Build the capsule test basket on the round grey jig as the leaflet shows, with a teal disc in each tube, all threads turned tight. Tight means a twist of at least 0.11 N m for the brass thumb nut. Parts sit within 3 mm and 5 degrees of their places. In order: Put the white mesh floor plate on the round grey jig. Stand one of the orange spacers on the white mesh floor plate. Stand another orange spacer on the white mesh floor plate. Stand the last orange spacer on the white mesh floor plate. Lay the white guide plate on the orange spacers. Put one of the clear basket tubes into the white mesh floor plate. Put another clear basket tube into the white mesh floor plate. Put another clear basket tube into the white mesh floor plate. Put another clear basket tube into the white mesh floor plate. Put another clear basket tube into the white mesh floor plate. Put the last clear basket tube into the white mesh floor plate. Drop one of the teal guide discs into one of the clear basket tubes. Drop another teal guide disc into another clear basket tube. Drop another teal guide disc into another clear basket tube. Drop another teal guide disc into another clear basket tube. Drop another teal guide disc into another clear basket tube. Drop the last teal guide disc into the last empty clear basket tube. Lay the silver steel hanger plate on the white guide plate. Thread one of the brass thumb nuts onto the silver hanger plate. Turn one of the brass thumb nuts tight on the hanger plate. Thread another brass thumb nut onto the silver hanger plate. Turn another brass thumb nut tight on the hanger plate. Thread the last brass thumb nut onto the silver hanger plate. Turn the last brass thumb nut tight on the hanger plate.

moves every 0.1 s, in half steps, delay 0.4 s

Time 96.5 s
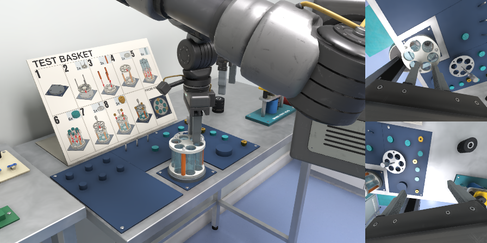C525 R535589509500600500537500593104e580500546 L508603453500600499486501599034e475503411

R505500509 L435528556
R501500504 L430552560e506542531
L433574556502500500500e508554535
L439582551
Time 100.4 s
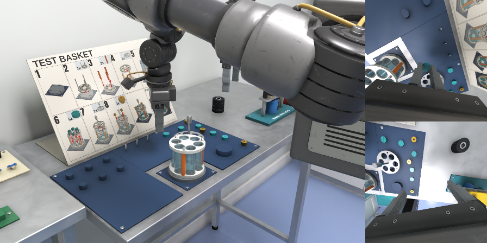C525 R538589514500600499537500593104e584499547 L485606472500600500486500599020e477509417

L537524460
L525526475
L516524484
hold
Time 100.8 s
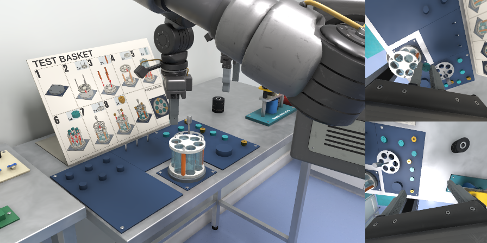C525 R538589514500600499537500593104e584499547 L497598460500600500486500599020e474501409

hold
L500500500
hold
hold
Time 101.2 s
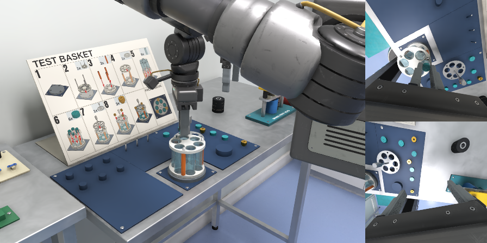C525 R538589514500600499537500593104e584499547 L501602455500600500486500599020e473504409

L500502500
L498504500
L498506500
L500506500
L500506500
L500506500
